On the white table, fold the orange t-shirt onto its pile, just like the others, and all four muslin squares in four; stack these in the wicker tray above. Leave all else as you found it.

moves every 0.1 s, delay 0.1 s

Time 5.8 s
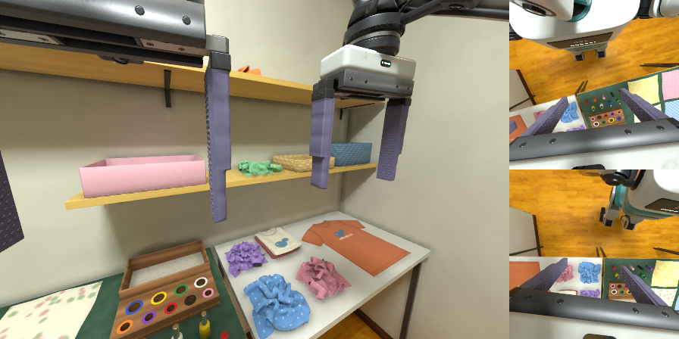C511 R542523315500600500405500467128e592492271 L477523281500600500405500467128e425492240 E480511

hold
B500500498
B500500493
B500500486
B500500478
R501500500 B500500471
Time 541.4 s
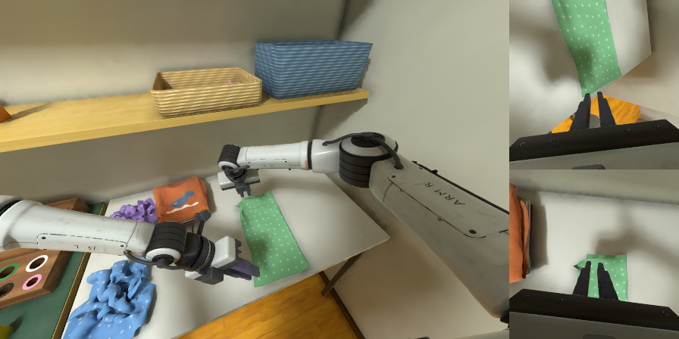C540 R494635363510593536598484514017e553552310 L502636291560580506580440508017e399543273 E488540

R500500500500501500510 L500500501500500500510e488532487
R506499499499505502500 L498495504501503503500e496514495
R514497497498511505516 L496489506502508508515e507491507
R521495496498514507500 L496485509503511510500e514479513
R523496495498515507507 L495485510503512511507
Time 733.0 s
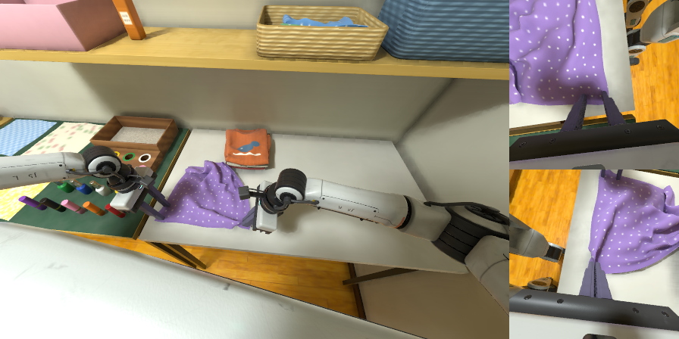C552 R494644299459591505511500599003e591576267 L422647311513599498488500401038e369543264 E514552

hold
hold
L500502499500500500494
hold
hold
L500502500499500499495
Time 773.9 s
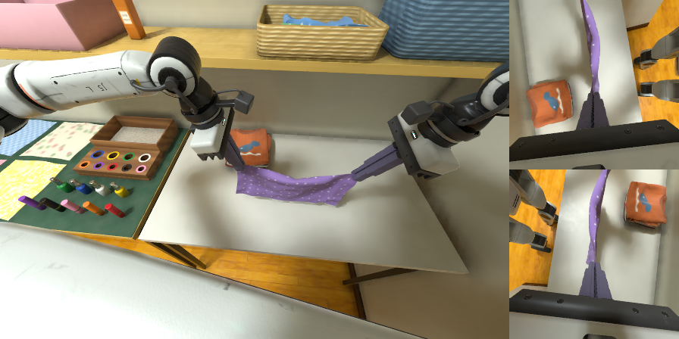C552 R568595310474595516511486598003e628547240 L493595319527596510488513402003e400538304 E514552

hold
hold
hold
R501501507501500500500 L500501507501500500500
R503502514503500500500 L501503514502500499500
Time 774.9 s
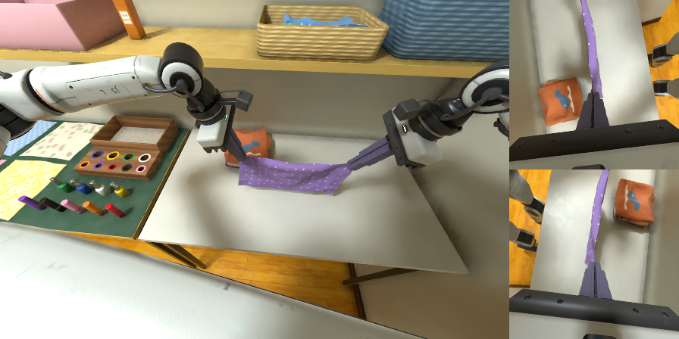C552 R570598322473593524511478597003e627549243 L494598331529594517488521403003e401540304 E514552

R502509522506500499500 L502508523506500499500
R502510521506500500500 L503509522506500499500
R502510520506500500500 L502511519505500499500
R501511513505500500500 L501511512505500499500
R501511505504501499500 L500511505504500499500
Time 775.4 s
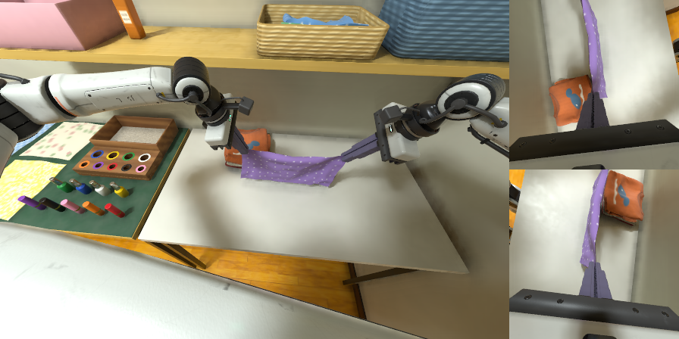C552 R572603334474591533510468594003e625552246 L495603343531591526488531406003e402542305 E514552

R500511496 L499510497
R499511491501500500500 L499510491501499500500
R499509487 L499510487
R499508485499500500500 L498509485499500500500
R498506483498500500500 L498506483
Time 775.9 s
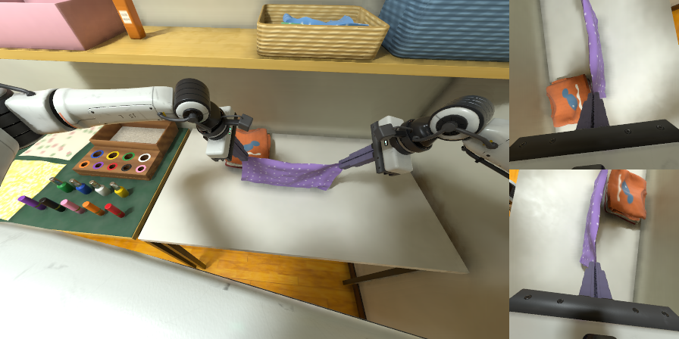C552 R571608331475590536511465593003e626555242 L495608340531590529489534407003e400545304 E514552

R498506481498500501500 L498505481498500501500
R498506479498500501500 L498505479498500501500
R498506478498500500500 L498506478498500500500
R497508477497500500500 L497509478498500500500
R497511477497500499500 L497511477498500501500
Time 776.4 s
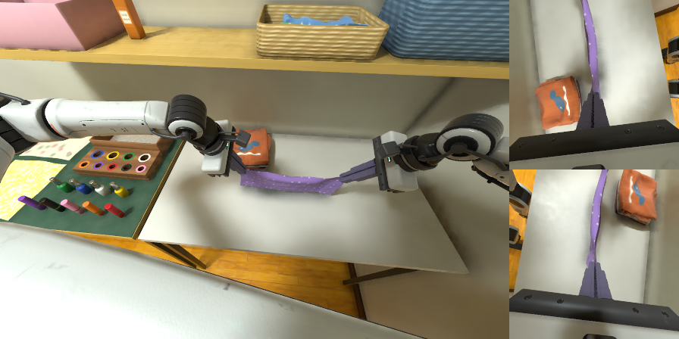C552 R570612319475591533511469594003e629555235 L493612328531591526489531405003e398546302 E514552

R498514477498500499500 L498513476498500502500
R498515477498500500500 L498515476498500502500
R498517477498500500500e504499487 L498517477498500501500
R498519479498500500500 L498519479498500500500
R498521480498500500500 L497521480498500500500
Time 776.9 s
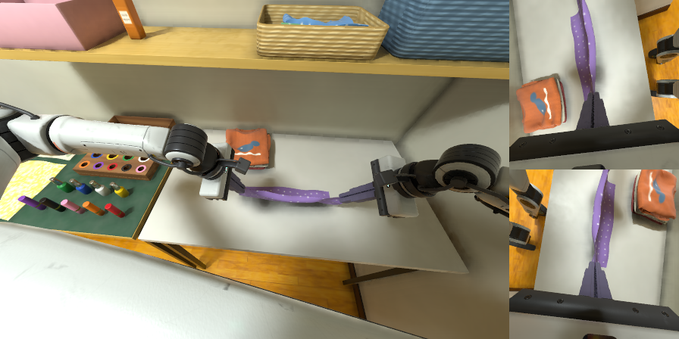C552 R569621306476592530511472595003e631556228 L492621315529593523489527404003e398550301 E514552

R498523481498500500500 L498522481498500500500e500508498
R498523482498500500500 L498523482498500500500
R498522483498500500500 L498522483498500500500
R498521485498500500500 L498521485498500501500
R499519487498500500500 L499520486498500501500
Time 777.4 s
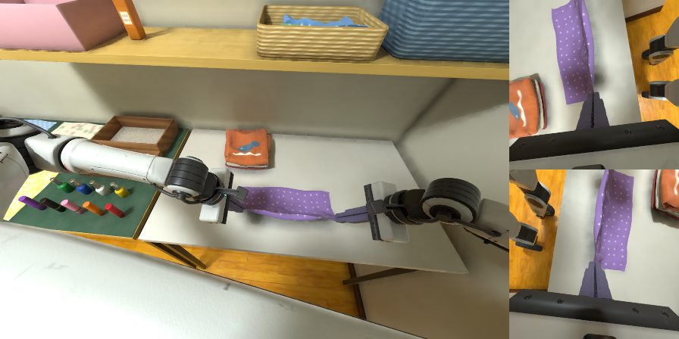C552 R567632297476593526511476596003e632558222 L491632306528594520489524404003e398556300 E514552

R499519487498500499500 L499519487498500501500
R499518488498500499500 L498517488
R499513491 L499513491499500501500
R500509495 L500509495
R500505497 L500505497
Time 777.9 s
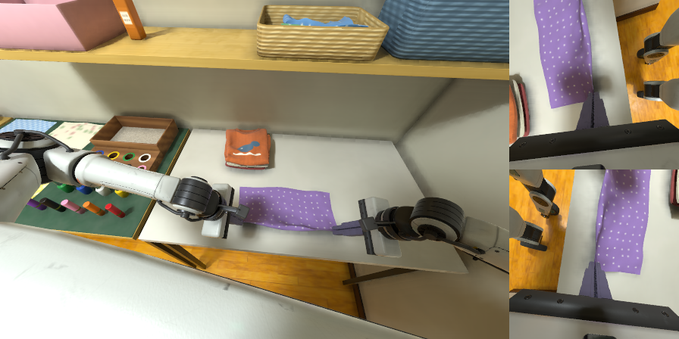C552 R567642291476594524511479597003e632561220 L490642299527595517488521403003e399562299 E514552

hold
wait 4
R500500501
hold
hold
hold
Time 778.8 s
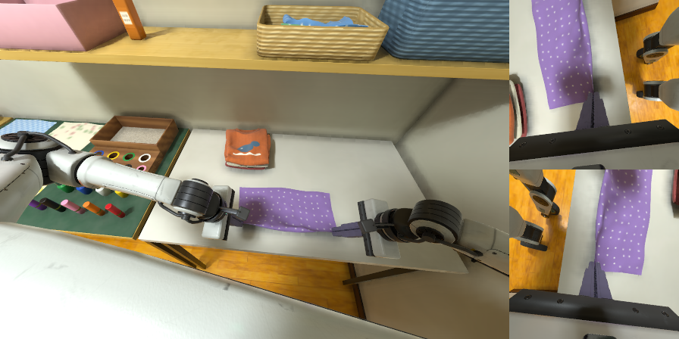C552 R567643290476594523511479597003e632561220 L490643299526595517488521403003e400563299 E514552

R500499500500500500515 L500500500500500500514
R500499500500500500506 L500500500500500500506
R500500500
hold
hold
hold
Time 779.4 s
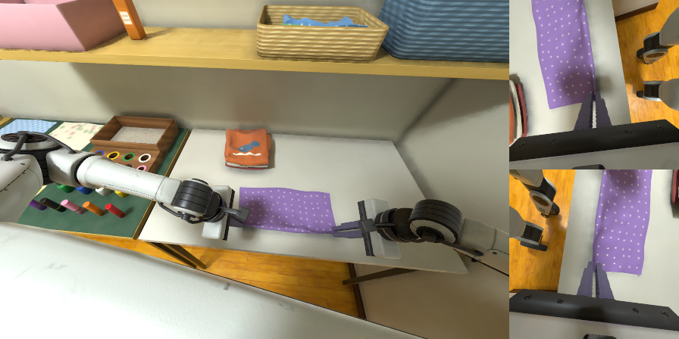C552 R567643290476594523511479597007e632561220 L490643299526595517488521403007e400563299 E514552

R500500499500500500507 L500500500500500500507
hold
hold
hold
hold
hold
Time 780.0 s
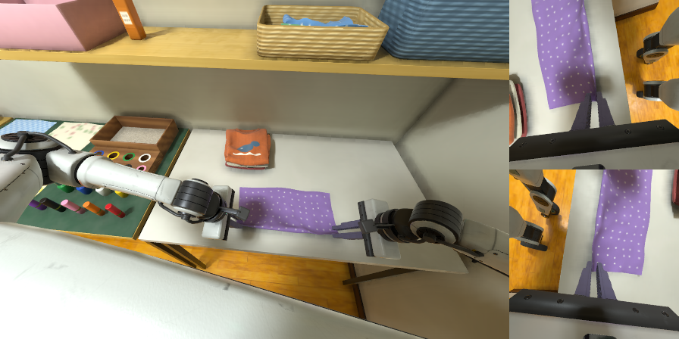C552 R567643290476594523511479597014e632561220 L490643299526595517488521403014e400563299 E514552

R499499498 L499499498
R499498495499500500500 L499498495499500500500
R499495492 L499495492
R499491491499500500500 L499491490499500500500
R499487490497500500505 L499486489497500500505
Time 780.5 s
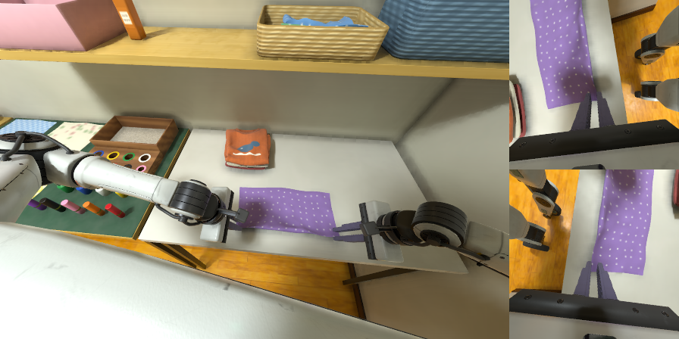C552 R566641287476594523511480597014e632561219 L489641296526595516488520403014e399563299 E514552

R499482489494500500500 L499482489494500501500
R499481491492502501510 L499481491493498501510
R500483496492505501500 L500483494493496501500e501488505
R499487502493508500515 L502487498494492501505e504491506
R498490510495512499500 L504491500497487500500
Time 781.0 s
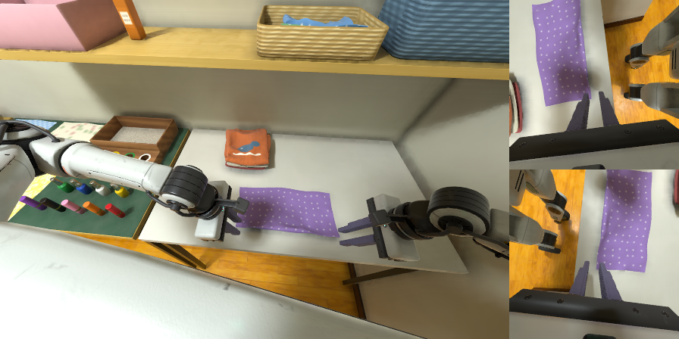C552 R566632283476596513517491598029e633557220 L489632291525597507493509401029e399558300 E514552

R497492518496515498505 L507492500498485500505
R496492525496516498500 L509492499499485500500
R495493530496516498506 L512493500499485500506
R494493532496516498500 L514494500499484500500
R493494534497516498505e484501535 L514495499498484501505
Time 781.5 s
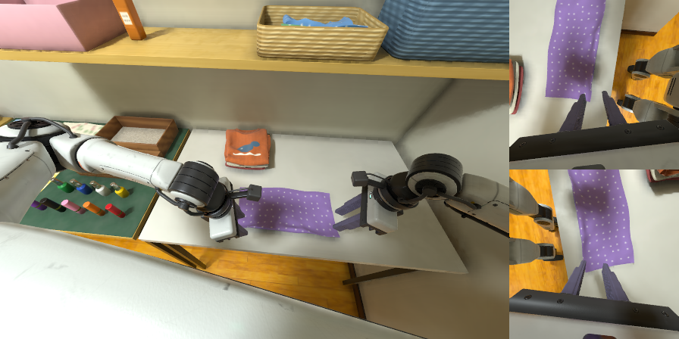C552 R564628294482598511541498591040e629560233 L493628291522597510518506402040e405559304 E514552

R491495534497516498500 L515496499498485500500
R490496532497515498505 L516496499499485500505
R490497530497515498500 L517496499499485500500
R490497526497516498505 L516498499499485500505e527504507
R489498520497516498500 L515499499499484500500
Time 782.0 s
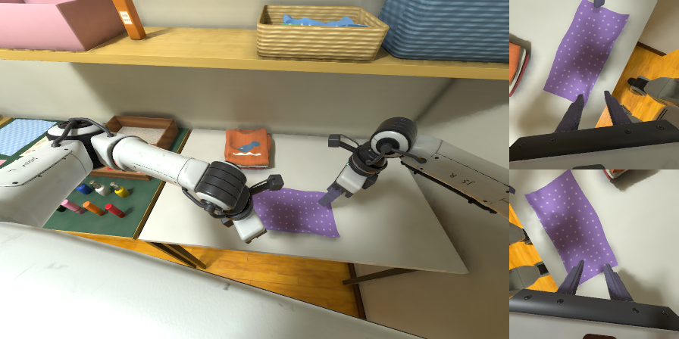C552 R559625312488599508566502575050e618561252 L502625291518597513547503412050e419563308 E514552

R488499515497516498500 L515499499499484500500
R487500510497516498500 L514500499499485500500
R487502507497515498509 L514501500499485500509
R486502507497515498500 L514502501499485500500
R486503506496516498500 L514503502499485500500
